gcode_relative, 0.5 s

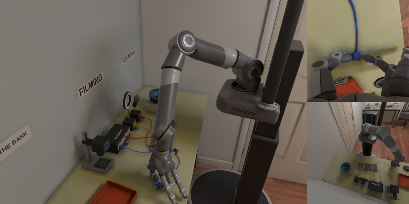R 299 521 15, 1 7 -100, -92 40 2, 32, tips 0 -29 157, 30 124 157, 0 27 160, -30 125 157. Base. Camera 6 1149 834, 40 -78 -49, -89 -45 -1

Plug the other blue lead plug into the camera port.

G91 G1 X0.3 Y0.0 Z-12.2 A0.0 B0.0 C0.0 S32.2
